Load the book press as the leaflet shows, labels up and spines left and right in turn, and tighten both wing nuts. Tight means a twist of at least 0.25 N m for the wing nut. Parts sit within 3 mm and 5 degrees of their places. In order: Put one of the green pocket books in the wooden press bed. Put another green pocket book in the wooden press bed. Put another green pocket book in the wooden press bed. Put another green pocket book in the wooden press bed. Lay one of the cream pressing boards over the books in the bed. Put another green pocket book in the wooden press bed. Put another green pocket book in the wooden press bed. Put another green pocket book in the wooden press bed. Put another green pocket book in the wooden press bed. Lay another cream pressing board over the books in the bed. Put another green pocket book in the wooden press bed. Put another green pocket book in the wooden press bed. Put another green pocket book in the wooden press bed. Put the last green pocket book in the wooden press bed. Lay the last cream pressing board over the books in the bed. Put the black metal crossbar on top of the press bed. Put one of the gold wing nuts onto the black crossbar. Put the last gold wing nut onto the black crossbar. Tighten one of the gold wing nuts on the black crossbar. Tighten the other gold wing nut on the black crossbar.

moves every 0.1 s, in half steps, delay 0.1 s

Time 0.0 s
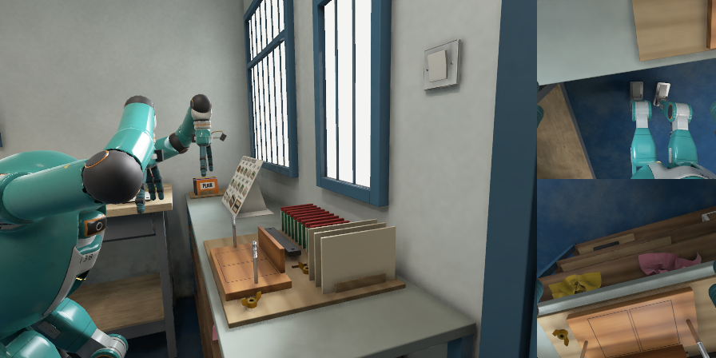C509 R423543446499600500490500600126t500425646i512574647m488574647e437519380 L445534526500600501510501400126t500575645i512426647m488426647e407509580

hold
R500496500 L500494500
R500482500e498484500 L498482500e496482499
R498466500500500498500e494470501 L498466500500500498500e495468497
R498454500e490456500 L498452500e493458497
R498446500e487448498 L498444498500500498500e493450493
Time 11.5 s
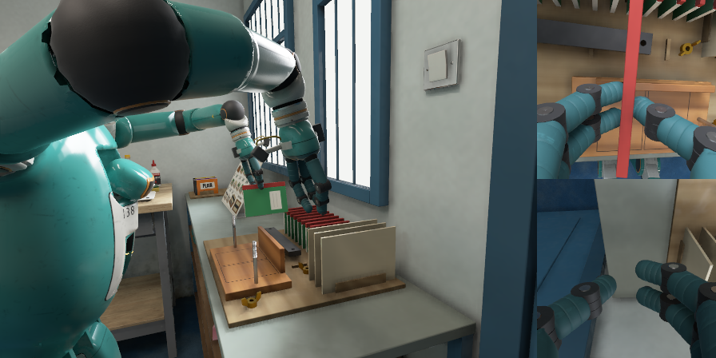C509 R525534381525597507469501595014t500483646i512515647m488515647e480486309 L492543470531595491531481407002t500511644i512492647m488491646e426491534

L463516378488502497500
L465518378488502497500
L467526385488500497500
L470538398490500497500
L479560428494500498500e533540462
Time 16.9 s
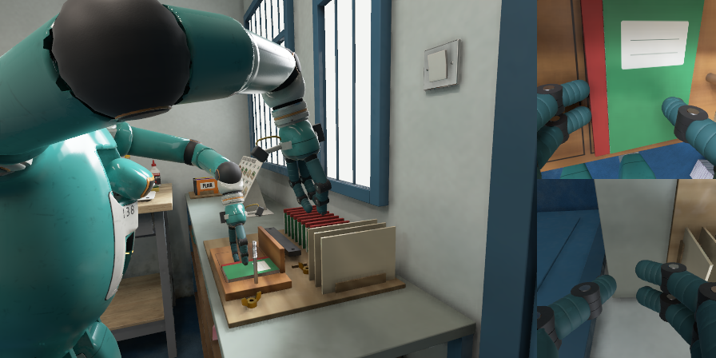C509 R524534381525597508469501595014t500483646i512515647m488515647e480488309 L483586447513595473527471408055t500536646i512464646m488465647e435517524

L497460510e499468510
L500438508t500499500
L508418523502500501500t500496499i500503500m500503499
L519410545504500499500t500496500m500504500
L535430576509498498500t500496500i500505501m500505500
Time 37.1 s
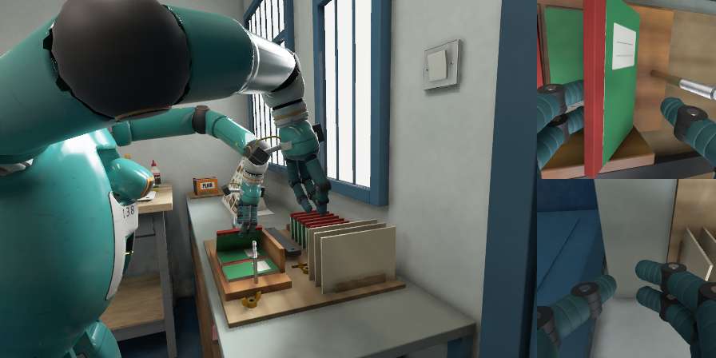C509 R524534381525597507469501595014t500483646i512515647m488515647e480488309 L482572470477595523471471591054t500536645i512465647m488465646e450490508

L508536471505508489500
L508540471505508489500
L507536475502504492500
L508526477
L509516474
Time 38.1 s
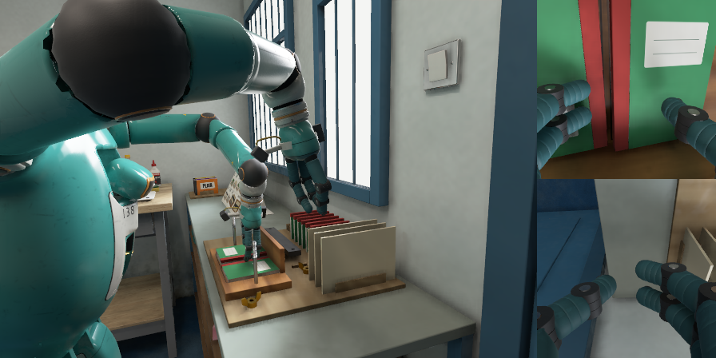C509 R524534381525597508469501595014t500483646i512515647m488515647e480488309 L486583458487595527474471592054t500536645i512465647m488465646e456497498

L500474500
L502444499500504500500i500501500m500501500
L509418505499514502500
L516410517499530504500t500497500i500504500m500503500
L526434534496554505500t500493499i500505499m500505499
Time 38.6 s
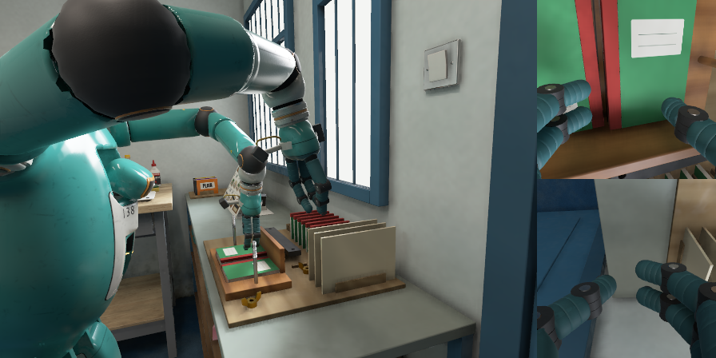C509 R524534381525597508469501595014t500483646i512515647m488515647e480487309 L488570459488596527482471594054t500536645i512465647m488465646e454487501

L534464549496576507500t500497500i500503500m500503500
L538482558497584510500m500501500
L540486559497586510500t500492499i500508499m500507499e479486531
L540488557497586510500t500498500i500503500m500503500
L540486557496586507500t500496501i500505501m500504501
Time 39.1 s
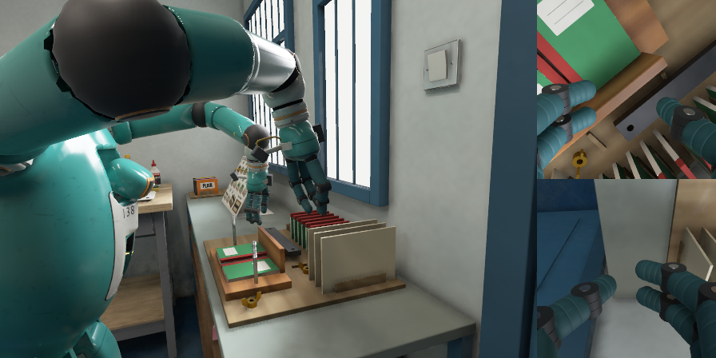C509 R524534381525597508469501595014t500483646i512515647m488515647e480487309 L499560474502596527558476578038t500528644i512473646m488472646e449483509

L538490558498586508500t500497501i500503501m500503501
L537492560500586508500i500504501m500504501
L538496558502588509500t500496500i500504500m500505500
L540498557504586507500t500494499i500506499m500505499
L540504557507586506500t500497500i500504499m500503499
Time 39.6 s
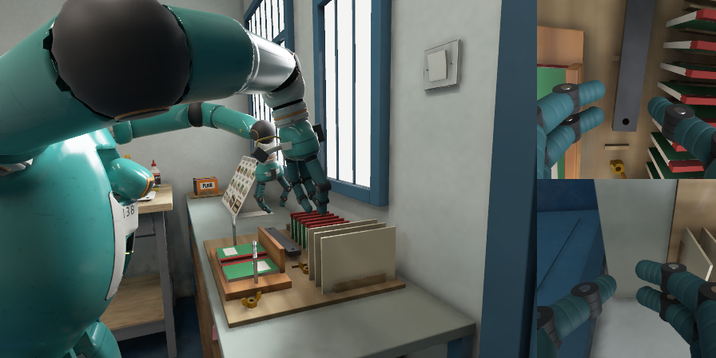C509 R524534381525597508469501595014t500483646i512515647m488515647e480488309 L509559488512597521597484519031t500524645i512477647m488476647e443484518

L538508556507588504500t500494498i500506498m500505498
L538508558510586503500t500486495i500512496m500512497e485508517
L538510558510586503500t500498501i500502501m500503501e490510512
L538510558510586503500t500503501i500498501m500498501
L538512558510586503500t500498500i500502500m500502500
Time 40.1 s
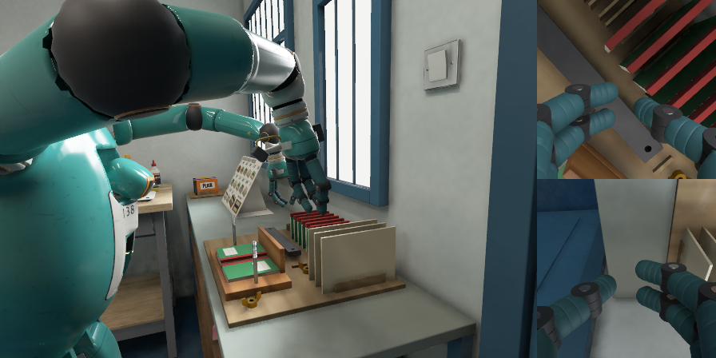C509 R524534381525597508469501595014t500483646i512515647m488515647e480487309 L520561504522597514580490441013t500515643i512485645m488484645e440488522

L537512554510582503500t500501501i500500501m500501501
L533518546510572503500t500494499i500505499m500505499
L521526531506548502500t500487494i500511496m500511496
L509530513502522501500t500502502i500499501m500499501
L503522503502508499500t500506503
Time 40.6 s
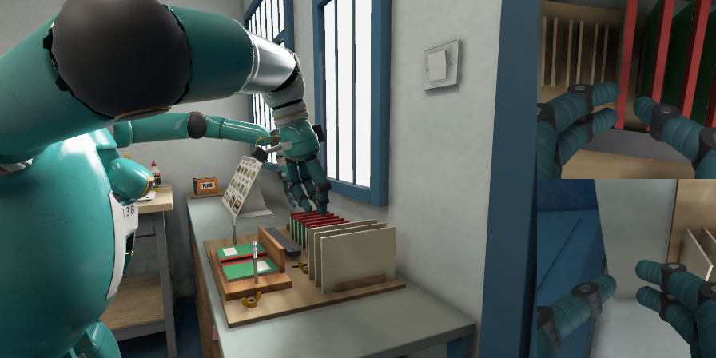C509 R524534381525597507469501595014t500483646i512515647m488515647e480487309 L528566515525597505532496405001t500508641i512491644m488490644e441495521

Li500493503
L500500500500500500500t500504501m500497501
hold
hold
hold
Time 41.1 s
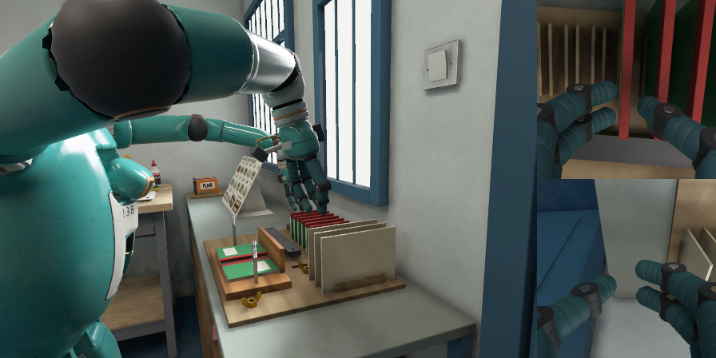C509 R524534381525597508469501595014t500483646i512515647m488515647e480487309 L529568515526597505530497405016t500517645i512485647m488484647e441496521

L498512499
L498526499
L498530499
L498524501t500496500i500505500m500505500
L499512502t500495500
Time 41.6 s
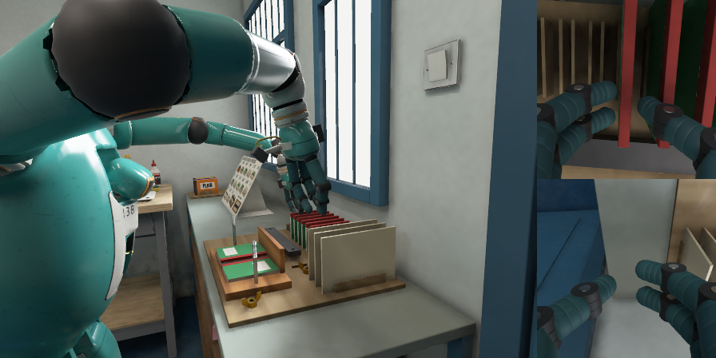C509 R524534381525597507469501595014t500483646i512515647m488515647e480487309 L528574515525597505530497405012t500516645i512486647m488486647e442499521

L500504500i500506500m500505500
Lt500495500i500506500m500506500
Lt500499500i500506500m500506500
Li500502499m500501499
Lt500488494i500509495m500508495
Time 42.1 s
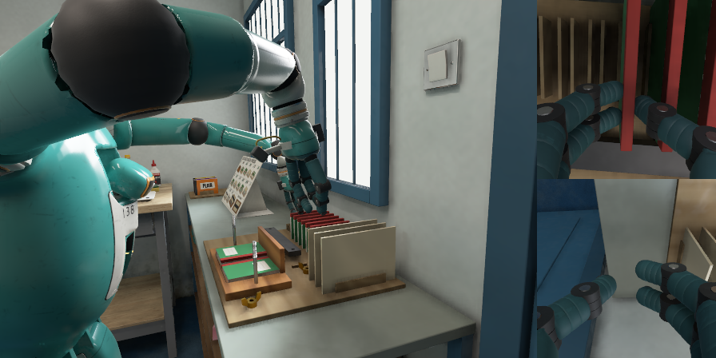C509 R524534381525597508469501595014t500483646i512515647m488515647e480487309 L528574515526597505530497405006t500514646i512491648m488490648e442499521

Lt500476487i500516491m500516491
Lt500470482i500522488m500522489
hold
L500496500
L497482497502500501500m500521489
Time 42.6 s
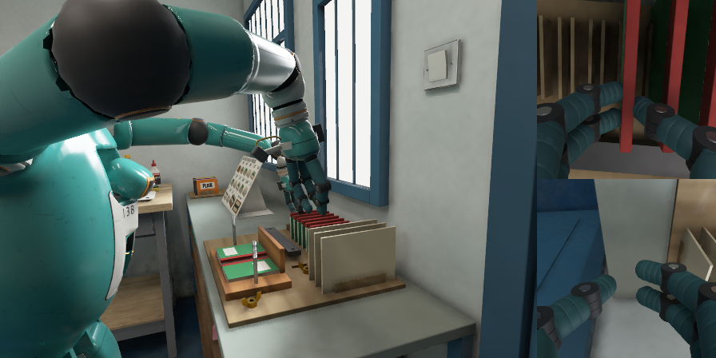C509 R524534381525597508469501595014t500483646i512515647m488515647e480487309 L528574515525597505530497405003t500511645i512491646m488491646e442499521

L493466496506500502500i500522488
L485454494
L475444491502500501500
L464428488
L453414481500496500500
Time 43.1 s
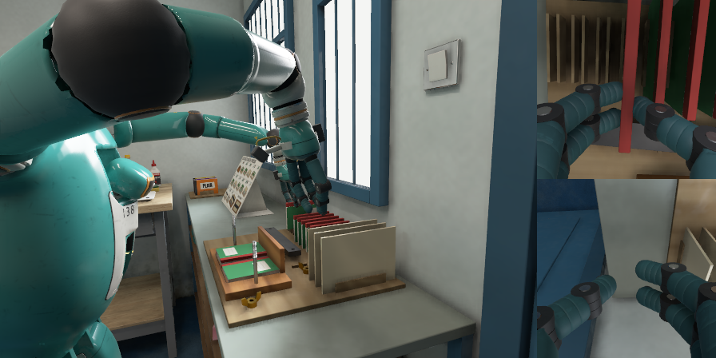C509 R525534381525597508469501595014t500483646i512515647m488515647e480487309 L522560513525596508531500405003t500511644i512491646m488491646e437489525

L449416467499476498500
L451430451497452497500e478444506
L463458440497432495500e501456488
L474480435495418495500e522472473
L479492432496410493500
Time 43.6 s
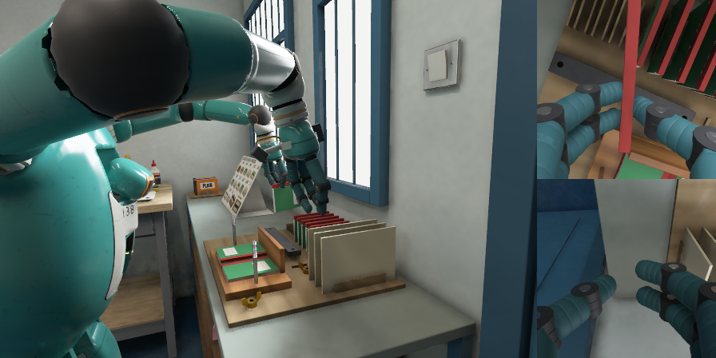C509 R524534381525597507469501595014t500483646i512515647m488515647e480487309 L510545499522596519577495437002t500511644i512491646m488491646e433477525

L479490432496408493500
L477492432496410493500
L479490434496410491500
L479492434496410491500
L479496434496410493500
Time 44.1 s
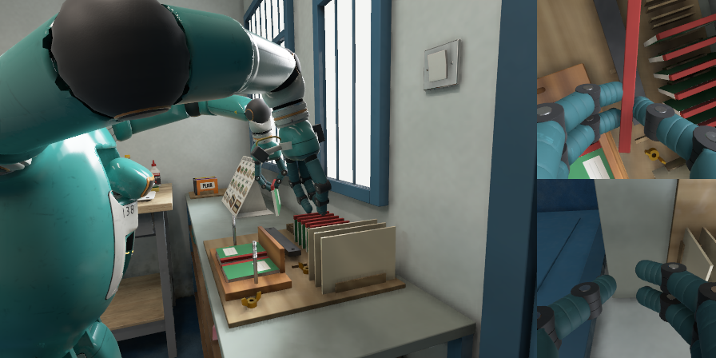C509 R524534381525597507469501595014t500483646i512515647m488515647e480487309 L504542482510595530599486509002t500511644i512491646m488491646e444474513

L481500434500410494500e539494442
L481504434504408495500e538496438
L481508434505408495500e536504437
L480510436507410496500
L480512438509410496500
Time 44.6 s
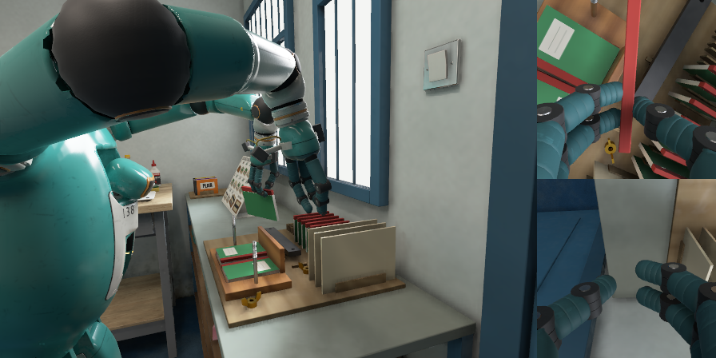C509 R524534381525597507469501595014t500483646i512515647m488515647e480487309 L498544465488594533557479580002t500511644i512491646m488491646e453474497

L480514438509410496500
L481516441507410496500
L481524443507414498500
L484548452507434498500
L489570466504458499500
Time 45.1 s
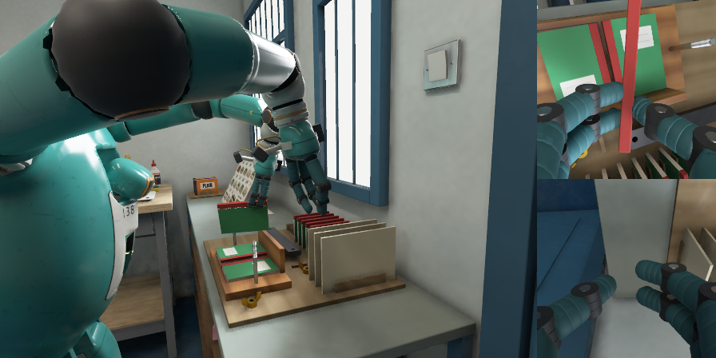C509 R524534381525597507469501595014t500483646i512515647m488515647e480487309 L493551449469592523484471594002t500511644i512491646m488491646e459480486

L493566481500480500500
L496548491500494500500
L499524498
hold
hold
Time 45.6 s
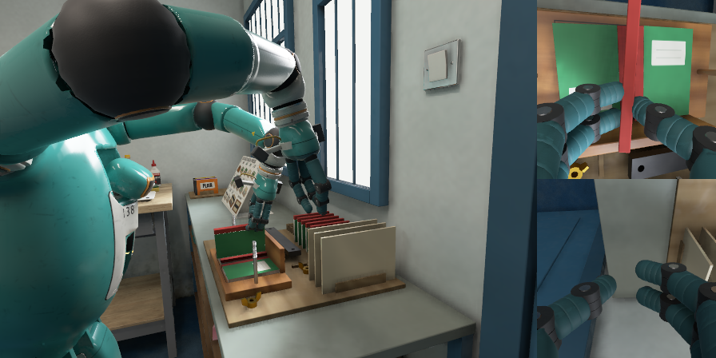C509 R524534381525597508469501595014t500483646i512515647m488515647e480487309 L492562446467592521476471592002t500511644i512491646m488491646e460487484

hold
hold
L511512505498496501500
L520524510495494503500
L520528510495496505500
L515522506497498503500t500479489i500518491m500516492
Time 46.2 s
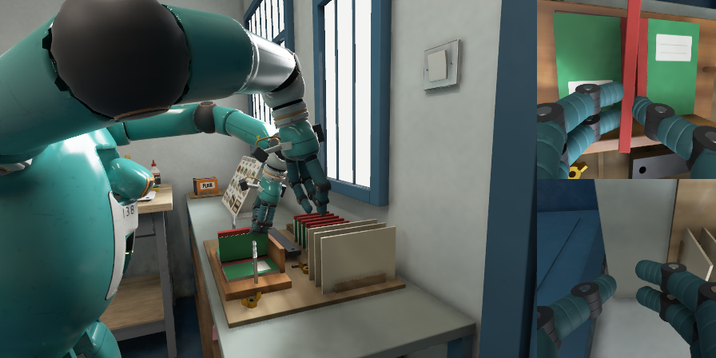C509 R524534381525597507469501595014t500483646i512515647m488515647e480487309 L495566448465592517474473593002t500511644i512491646m488491646e461491483

L508512502498498501500t500493497i500506498m500506498
L502504501t500501500i500499500m500499500
Lt500502500i500498500m500498500
Lt500503500i500497500m500497500
Lt500504500i500496500m500496500
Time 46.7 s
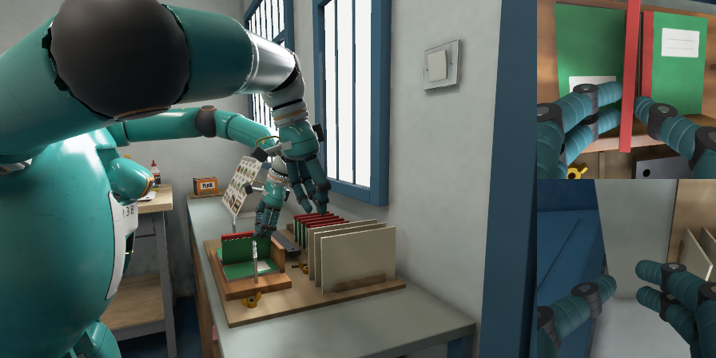C509 R524534381525597508469501595014t500483646i512515647m488515647e480487309 L496568448464592516473474593008t500514645i512489647m488488646e461493482

Lt500512500i500488500m500489500
Lt500509500
Li500492500
hold
L500500500501500498500t500504501i500496500m500495501
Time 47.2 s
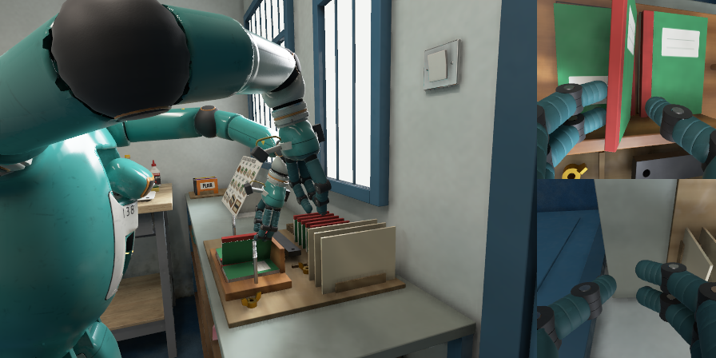C509 R524534381525597508469501595014t500483646i512515647m488515647e480487309 L496568448464592516473474593029t500523645i512477647m488478646e461493482

L498506501504502493500t500512501i500488500m500487501
L498512501505504489500t500513500m500487500
L500516494506504487500i500491500
L502520484506502485500t500504500
L505524474506502485500
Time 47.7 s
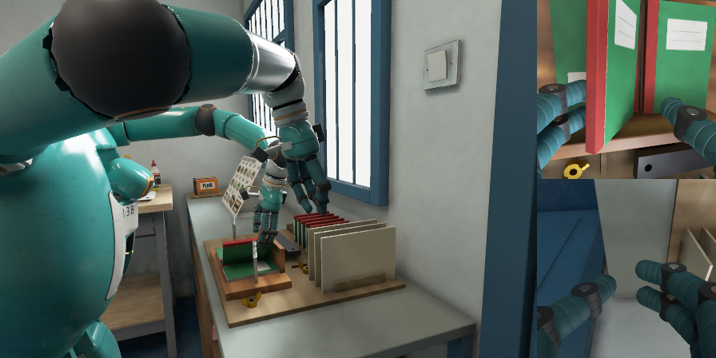C509 R524534381525597507469501595014t500483646i512515647m488515647e480487309 L496571447474594521473472592054t500536645i512465647m488465647e461491483

L509530469506504485500
L507536469506504485500
L506540472506504485500
L507536475503502490500
L506528477
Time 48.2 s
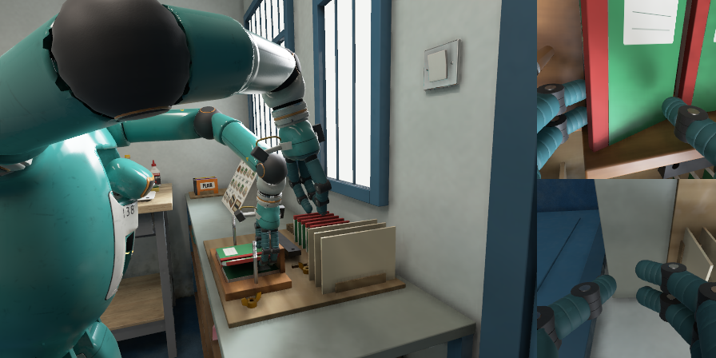C509 R524534381525597507469501595014t500483646i512515647m488515647e480487309 L498581439487595526472471591055t500536646i512465647m488464647e462495475

L509516474i500500499
L510506472
L506502479
hold
hold
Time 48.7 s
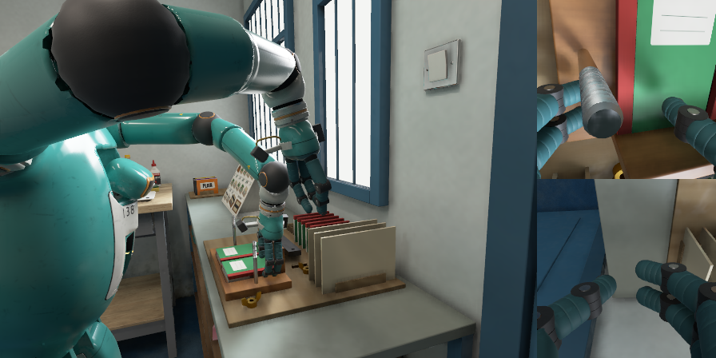C509 R524534381525597508469501595014t500483646i512515647m488515647e480487309 L500583434487596526472471591055t500537646i512465646m488464647e462498469

Li500500501
hold
hold
L494498515
L488498530
L488498530
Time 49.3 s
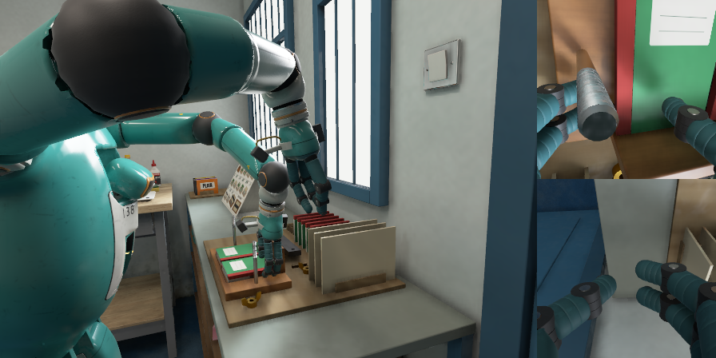C509 R524534381525597508469501595014t500483646i512515647m488515647e480487309 L499583436487596526472471591055t500537646i512465647m488464646e462497473

L488500522
L490500512
hold
L499500502
L500498500
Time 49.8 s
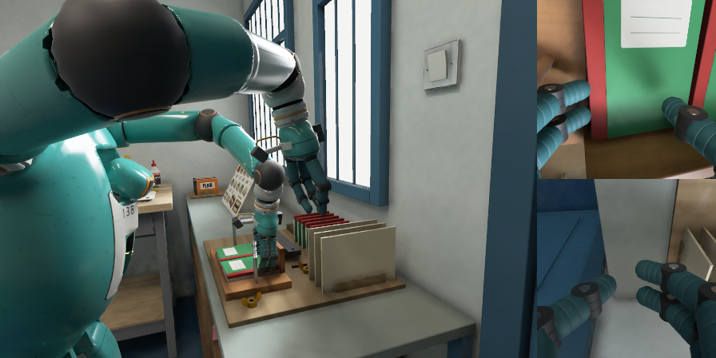C509 R524534381525597508469501595014t500483646i512515647m488515647e480487309 L497583440487596526472471591055t500537646i512464647m488464646e462496477

L504492495
L505482491
L504464493
L504444499500502500500t500499500i500501500
L503422511499514502500m500501500
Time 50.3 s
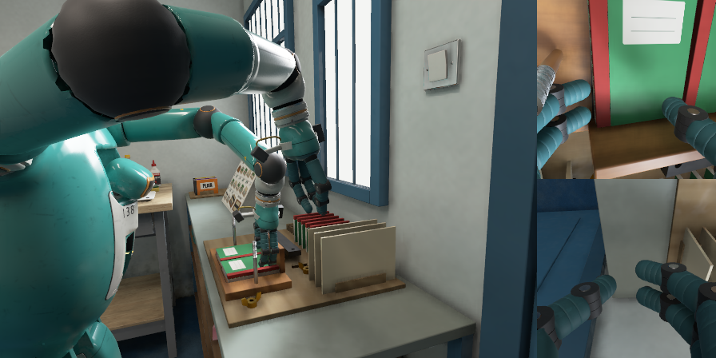C509 R524534381525597508469501595014t500483646i512515647m488515647e480487309 L498573439487596526474471592055t500536646i512465647m488464646e462491476

L499408525499528504500t500497500i500503500m500504500
L497412549496550505500t500493499i500506499m500505500
L493424571496572507500t500497500i500504500m500503500
L489432584495582509500t500495499i500505499m500504499
R501500504 L489436586497584510500t500487497i500511498m500511498
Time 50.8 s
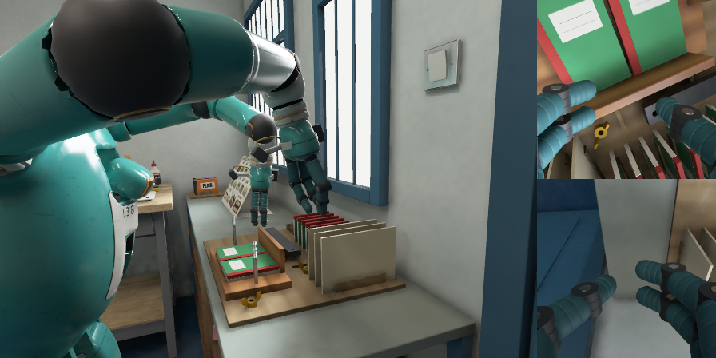C509 R524534382525597508469501595014t500483646i512515647m488515647e480487309 L496551456497596527532475591044t500530645i512470646m488469646e455475493

R507498519 L489436586497584510500t500497500i500504500m500505500
R515494537 L489436586497584510500t500494499i500505499m500505500
R526492565 L489442586497584510500t500502502i500500501m500501501
R533490590499500498500 L490448589497586510500t500495500i500504500m500503500e432476574
R539496606 L490462589501586511500t500486496i500511498m500510498
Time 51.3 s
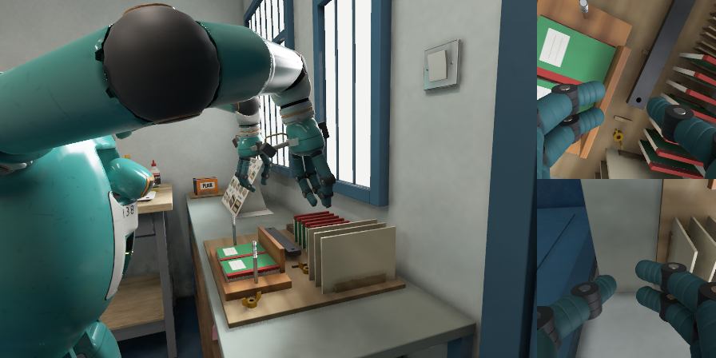C509 R530533395525597507469501595014t500483646i512515647m488515647e487488323 L494536477508597522586482547031t500524645i512476646m488476646e438467517

R545504616 L489476586504584507500t500499500i500501500m500501500
R545520616499500498500 L489492586507584506500t500494499i500505499m500506499
R542540611499500496500 L489504586509584507500t500504503i500499502m500500502
R541556607499500496500e502520619 L489514586510586507500t500497500i500503500m500502500
R541566600 L489518586511586505500t500502501i500500501m500500501
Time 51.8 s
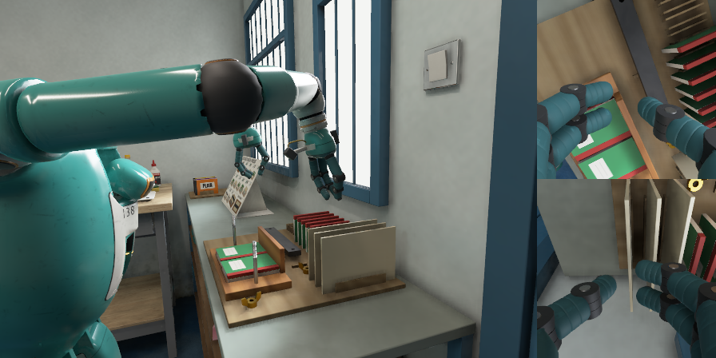C509 R543542429526596505469503595014t500483646i512515647m488515647e493492356 L491535503518597517592489462019t500518645i512482646m488481646e420470533

R534564588499500496500 L489518586511586505500t500496499i500503499m500503499
R526564571 L489520586511584505500t500491497i500506498m500507498e438512530
R517552542 L490518582512580503500t500499500i500501500m500501500
R508540515 L490516574510574503500t500494498i500506499m500505499
R503526503 L493512554507556504500t500503502i500498501m500498501
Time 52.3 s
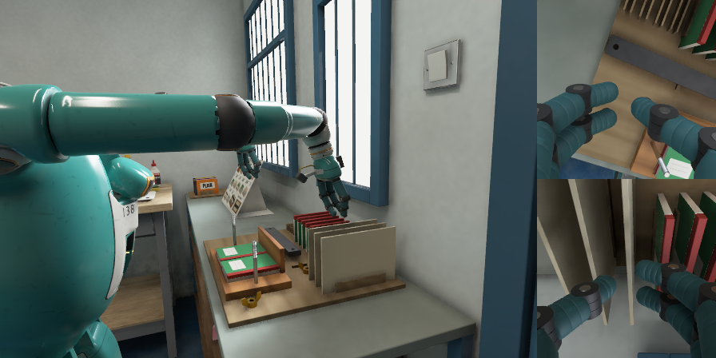C509 R548555442528596505469504595014t500483646i512515647m488515647e488499378 L488540523524596510547497412011t500513643i512485645m488485645e404474541

R502508501 L496506536506538502500t500496499i500503499m500503499
L497504518504520501500t500505502i500497501m500498501
Li500498501
hold
Lm500499501
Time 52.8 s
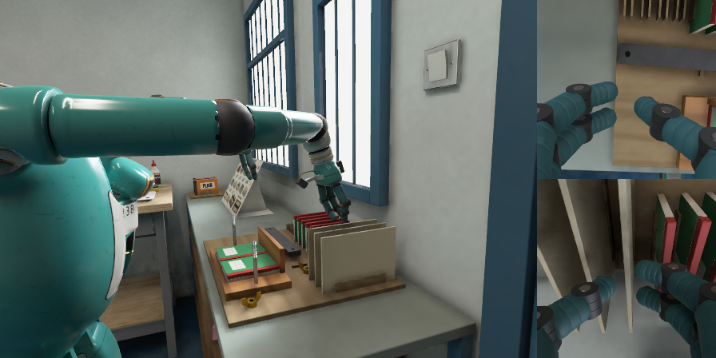C509 R548556442528596505469504595014t500483646i512515647m488515647e488500378 L488541528525597508530500405014t500516645i512485646m488484646e402475542

hold
hold
R500516500
R500532500
R499536502
R499526502t500505500i500496500m500496500
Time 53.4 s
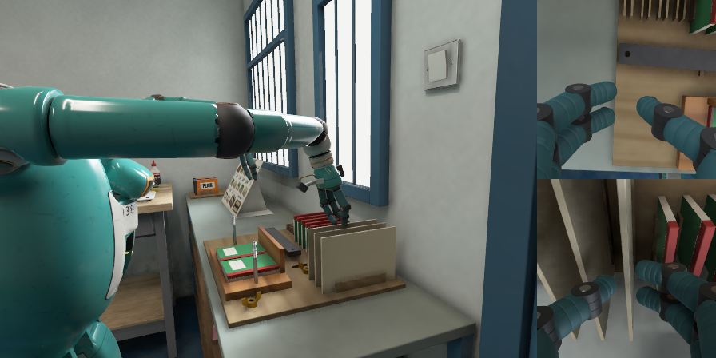C509 R548561442528596505469504595014t500483646i512515647m488515647e488503379 L488541528525597508531500405015t500517645i512485646m488484647e402475542

R500516500i500495500m500495500
Rt500506500i500495500m500495500
R500500500t500506500i500494500m500494500
Rt500505500i500495500m500495500
Rt500501500i500497500m500494500
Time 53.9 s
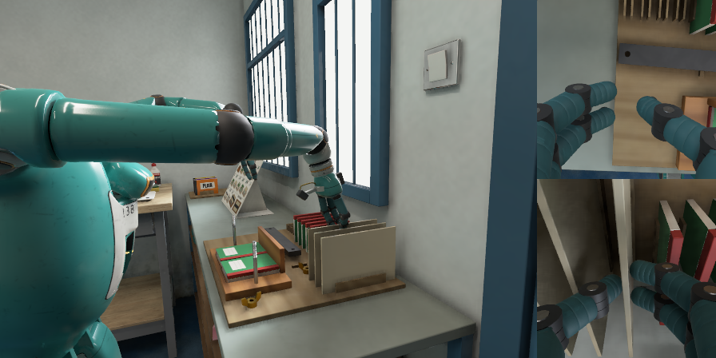C509 R548564442528596505469504595002t500490646i512509647m488509647e488504379 L488541528525596508531500405015t500517645i512485646m488484647e402475542

Rt500507497i500495498m500495498
Rt500518490i500487493m500487493
Rt500528482i500479488m500480488
Rt500529481i500478488m500478488
Rt500529482i500478488m500478488
hold
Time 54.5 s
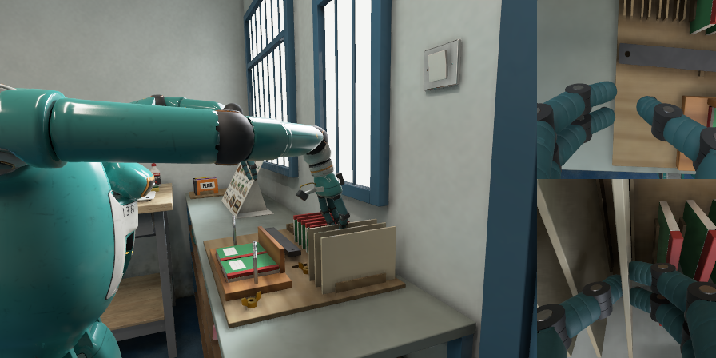C509 R548564442528596506469503595000t500492645i512508646m488507646e488504379 L488541528525597508531500405015t500517645i512485646m488484647e402475542

R500496500
R497484497502500501500
R493468496506500502500
R485456494
R477446494502500501500
R465430490e513462460
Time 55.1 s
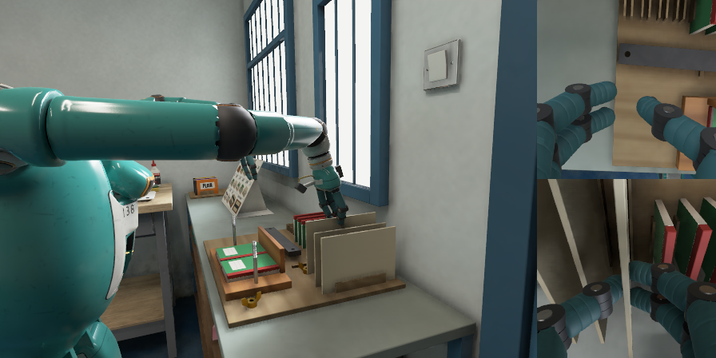C509 R546556441528596508469501595000t500492645i512508646m488508646e490500372 L488541528525596508531500405015t500517645i512485646m488484647e402475542

R454418487e512454456
R441416488498488499500e508454457
R430420497496472499500e502458463
R418444512493448496500e501468473
R408468526490426493500
